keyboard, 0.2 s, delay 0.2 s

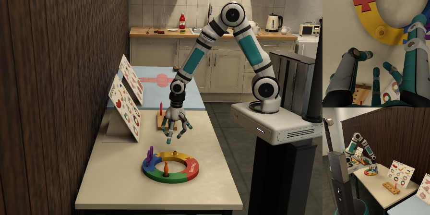R 77 761 1723, -5 100 2, -84 -5 53, 38, tips 0 -27 147, 107 -34 135, 16 22 147, -16 22 147, -109 -36 132. Base. Camera 1661, 1 34 94, 100 -2 0

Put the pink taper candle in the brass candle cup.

> a9 r13 w55 i3 j5 index 3 -1 -3
